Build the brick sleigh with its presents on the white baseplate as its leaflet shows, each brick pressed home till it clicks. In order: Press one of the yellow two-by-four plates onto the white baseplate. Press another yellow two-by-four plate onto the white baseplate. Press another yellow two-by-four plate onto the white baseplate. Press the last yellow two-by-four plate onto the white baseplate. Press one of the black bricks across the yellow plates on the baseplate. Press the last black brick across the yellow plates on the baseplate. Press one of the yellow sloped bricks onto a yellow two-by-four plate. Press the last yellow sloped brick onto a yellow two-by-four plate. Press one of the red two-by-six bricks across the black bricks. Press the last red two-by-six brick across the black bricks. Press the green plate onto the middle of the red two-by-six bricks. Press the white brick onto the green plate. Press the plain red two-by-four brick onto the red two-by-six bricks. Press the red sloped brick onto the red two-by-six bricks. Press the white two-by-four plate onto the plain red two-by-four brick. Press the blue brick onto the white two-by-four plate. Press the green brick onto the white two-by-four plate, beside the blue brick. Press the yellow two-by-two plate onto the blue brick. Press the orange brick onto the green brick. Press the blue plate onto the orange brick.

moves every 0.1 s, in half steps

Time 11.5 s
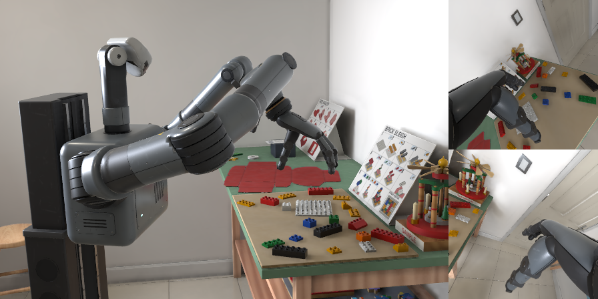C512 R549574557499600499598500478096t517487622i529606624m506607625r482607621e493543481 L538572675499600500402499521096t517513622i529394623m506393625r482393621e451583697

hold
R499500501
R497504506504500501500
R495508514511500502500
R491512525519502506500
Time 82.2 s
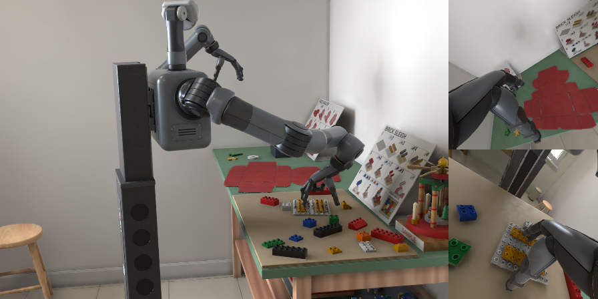C512 R582644704500600499404500526096t517488622i529605623m506605624r487540567e551573638 L503544838499600500404499472096t517513622i529394623m506393625r482393621e416555816

hold
hold
R499490483500506500500
R498478463500514500500t500509501i499493501m500497500
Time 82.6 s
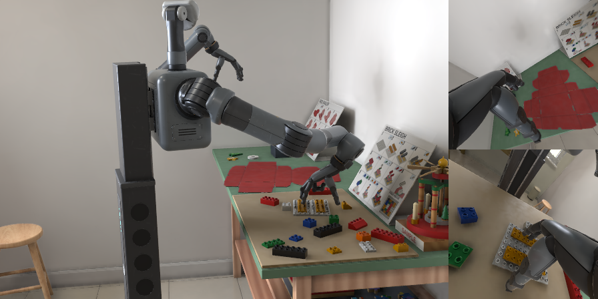C512 R582642702500600499404500530096t517488622i529605623m506607624r487540567e551573637 L503544838499600500404499472096t517513622i529394623m506393625r482393621e416555816

R496476435500522500500t500514501i499487501m500491500
R495480415500530500500t500516501i499485501m500487500
R496488405500534500500t500514500i499487500m500488500
R496496402500536500500t500514500i499487500m500488500e459478404
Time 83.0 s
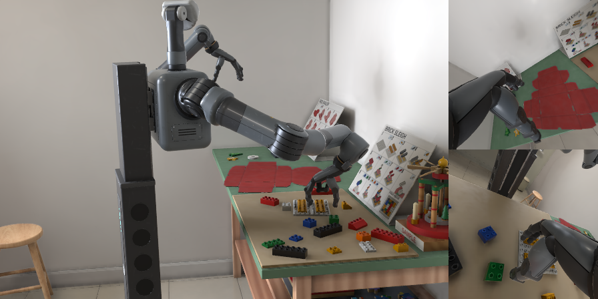C512 R581638684500600499414501551066t517507623i527587624m506592624r487540567e545571617 L503544838499600500404499472096t517513622i529394623m506393625r482393621e416555816

R495500401500536500500t500506500i499489500m500488500e454472410
R493500403501536501500t500505500i499495500m500488500e450470418
R495502407501534501500t500503500m500499500
R497504411500532500500t501518498i499492499m500495499r500500498
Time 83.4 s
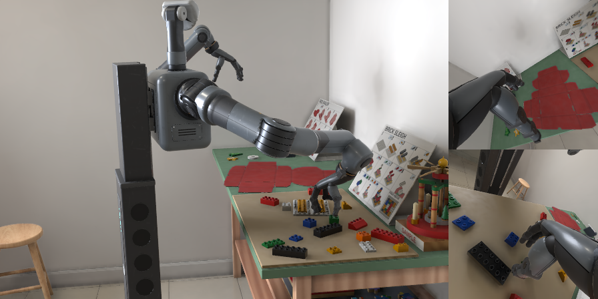C512 R580639663500600499430501572050t517514623i526579624m506583624r487540566e535564599 L503544838499600500404499472096t517513622i529394623m506393625r482393621e416555816

R496510427500526500500t500502500i500498500m500497500r500500501
R495516442500520500500t500510499i500494500m500492499r500500499
R498516463500514500500t499493501i500503501m500499501r500500501
R502512477500508500500
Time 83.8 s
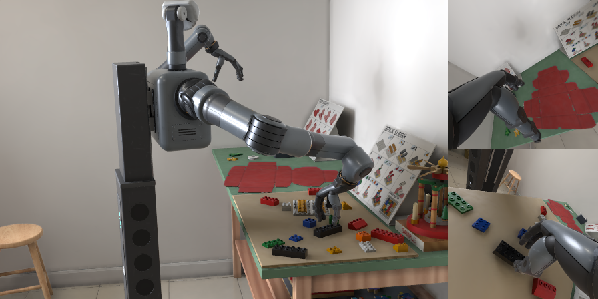C512 R579642651500600500441501581040t517520623i526576625m506577624r487540566e528561591 L503544838499600500404499472096t517513622i529394623m506393625r482393621e416555816

R499506489
R500502497
hold
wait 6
R497504500499502501500
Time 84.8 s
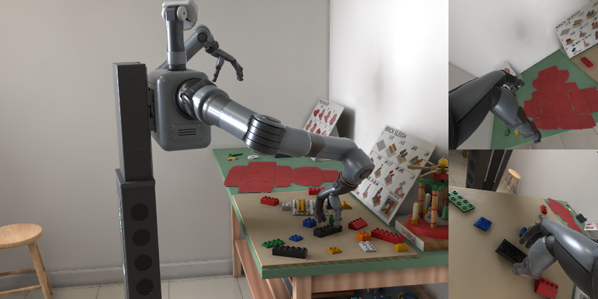C512 R579642651500600499442501581046t516515624i526578625m506578625r487540567e527561591 L503544838499600500404499472096t517513622i529394623m506393625r482393621e416555816

R493512502
R494522500501502501500
R497526500t500504500i500496500m500497500
R500522500t500506500i499494500m500494500
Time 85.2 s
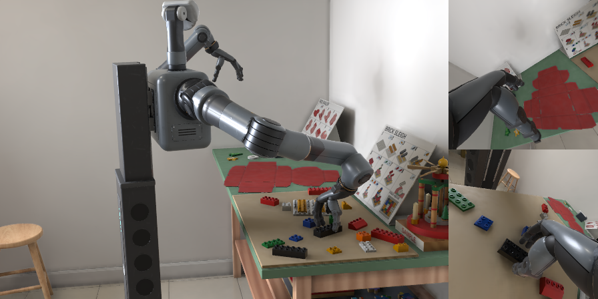C512 R578646651499600500443500582045t516516624i526577625m506578625r487540567e527563592 L503544838499600500404499472096t517513622i529394623m506393625r482393621e416555816

R500514500i499494500
R500506500t500505500i499493500m500494500
R500502500t500504500i499493500m500494500
Rt500504500i499493500m500494500
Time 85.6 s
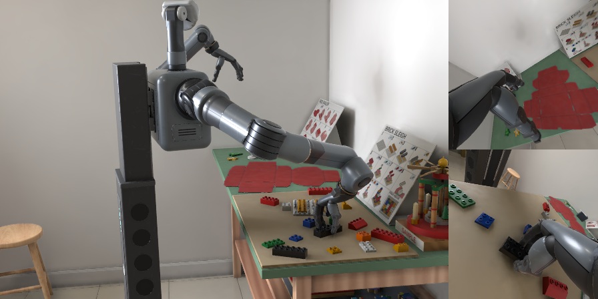C512 R578648651499600500443500582030t516522624i525568625m506570625r487540567e527564592 L503544838499600500404499472096t517513622i529394623m506393625r482393621e416555816

Rt500499500i500498500m500494500
Rt501507498i500494498m500496498
Rt503524493i499487495m500490495r500500498
Rt504539485i498481493m500485492r500500497
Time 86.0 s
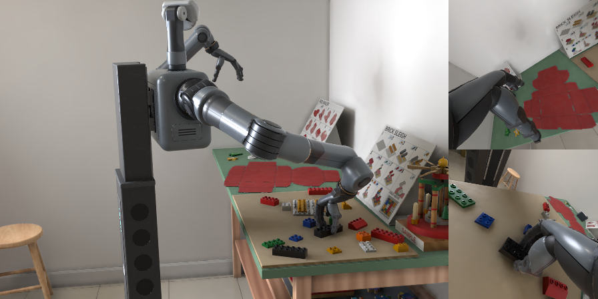C512 R579648651499600500443500582027t517523623i525565625m506566624r487540566e527564592 L503544838499600500404499472096t517513622i529394623m506393625r482393621e416555816

Rt505542482i498479492m500483492r500500497
Ri498478492m500482492r500500497
R500494500r500500497
R500486500t506540483r500500497
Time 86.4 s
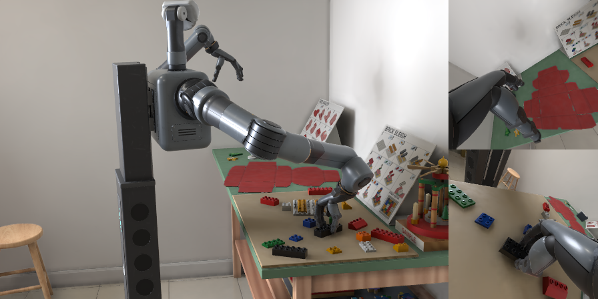C512 R578648651499600500443500582025t516524623i525566625m506566624r487540562e527564592 L503544838499600500404499472096t517513622i529394623m506393625r482393621e416555816

R500476503r500500497
R499466510500504500500
R497464530500512500500r500501497e501474493
R494470551500522500500e500482494
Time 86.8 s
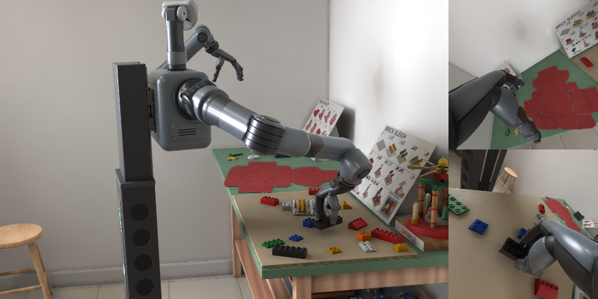C512 R578641654499600500446500584025t516524623i525566625m506566624r487540559e527560591 L503544838499600500404499472096t517513622i529394623m506393625r482393621e416555816

R492478568500530500500
R490488580500532500500r500501499
R490496583500534500500
R490500583501534499500
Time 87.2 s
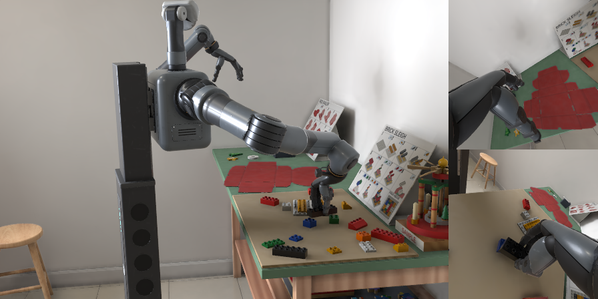C512 R576638670499600499468501595025t516524623i525566625m506566624r487542557e528561591 L503544838499600500404499472096t517513622i529394623m506393625r482393621e416555816

R492500584501534499500
R492500584501536499500
R490502580501534499500
R490506574501530499500
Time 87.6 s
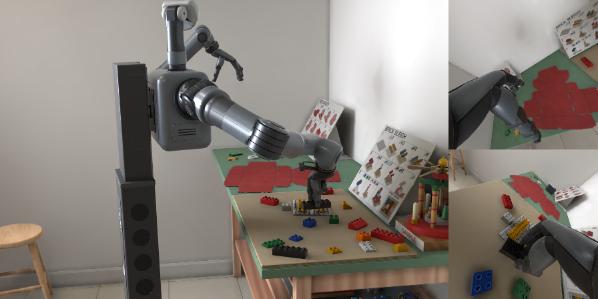C512 R574639689500600499493501600025t516524623i525566625m506566624r487542557e530566595 L503544838499600500404499472096t517513622i529394623m506393625r482393621e416555816

R493510561500526500500
R495512547500522500500
R498510533501514499500
R495508520501508499500e503510508
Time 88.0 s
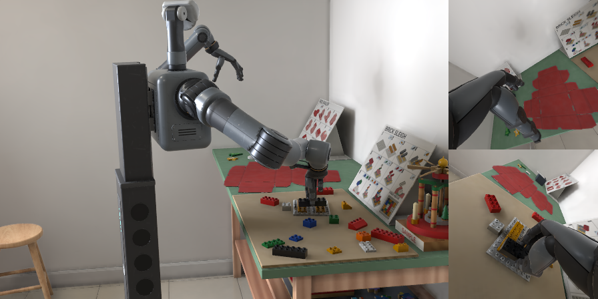C512 R573641700500600499509501600025t516524623i525566625m506566624r487542557e532572600 L503544838499600500404499472096t517513622i529394623m506393625r482393621e416555816

Rt507540483r500501500
hold
R500500500
hold
hold
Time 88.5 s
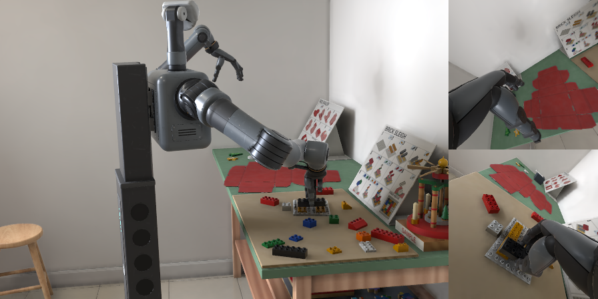C512 R573641701500600499511501599025t516524623i525566625m506566624r486543557e532572600 L503544838499600500404499472096t517513622i529394623m506393625r482393621e416555816

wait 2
R499508499500502503500
R500514497499504507500
R501514499
R503510503
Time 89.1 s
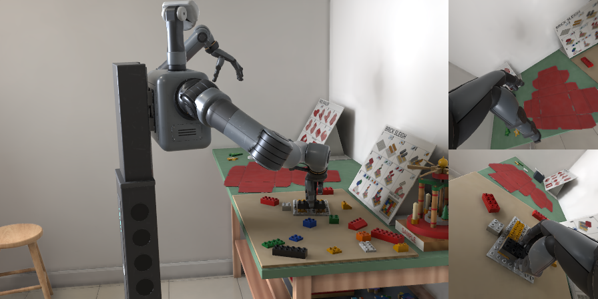C512 R573644700497600499512501599025t516524623i525566625m506566624r486543557e532573601 L503544838499600500404499472096t517513622i529394623m506393625r482393621e416555816

R503506503
R501506501
R500510500
R499516499
